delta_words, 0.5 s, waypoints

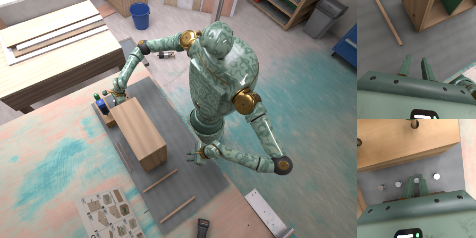R -374 1152 671, -29 94 -19, -55 0 83, 13. L 100 1075 301, -57 82 6, 10 0 99, 27. Base. Camera 1183, 3 89 45, 100 -4 0

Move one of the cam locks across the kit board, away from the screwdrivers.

R up 14 away 1 tipaway 0 close 13 L right 0 tipaway 0 B500500500
